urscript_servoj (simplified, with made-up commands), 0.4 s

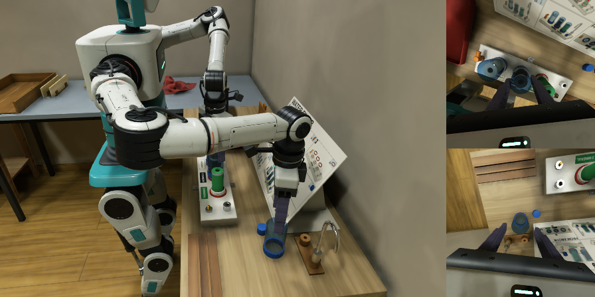R joints 93 72 -98 94 -89 85 -144, 448 -435 131, -1 0 -100, 24 97 0, 76. L joints 110 -15 -112 92 -70 64 130, 310 -126 125, 0 0 -100, 52 -85 0, 55. Torso joints 393. Base. Camera 260 -941 648, 8 85 -52, 100 -9 0
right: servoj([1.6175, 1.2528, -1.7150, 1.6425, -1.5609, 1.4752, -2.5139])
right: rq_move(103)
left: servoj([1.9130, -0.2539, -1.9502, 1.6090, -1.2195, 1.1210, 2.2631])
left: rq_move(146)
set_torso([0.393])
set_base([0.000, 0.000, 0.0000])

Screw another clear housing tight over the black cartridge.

right: servoj([1.6171, 1.2524, -1.7150, 1.6412, -1.5606, 1.4748, -2.5149])
left: servoj([1.8426, -0.2292, -1.8976, 1.5996, -1.2912, 1.1863, 1.5572])
left: rq_move(161)
set_base([0.000, 0.000, 0.0002])
